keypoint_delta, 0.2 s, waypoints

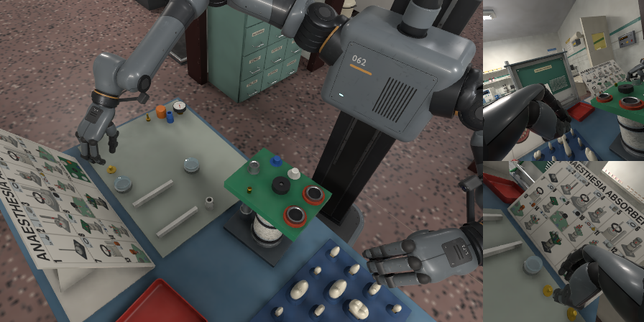R -316 647 531, -2 100 -4, -48 -4 -88, 26, tips 17 25 123, 25 68 124, 6 68 125, -13 40 67. L 260 487 202, -55 82 15, 77 44 46, 0, tips 16 -38 123, 24 -49 124, 6 -50 124, -13 -51 121. Base. Camera 723, 6 77 63, 100 -7 0

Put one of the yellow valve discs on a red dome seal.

R500516500502501504498500496t500499500i500501500m500501500r500500499 L500500500t500497499i500497500m500500499r499499500 B500500500
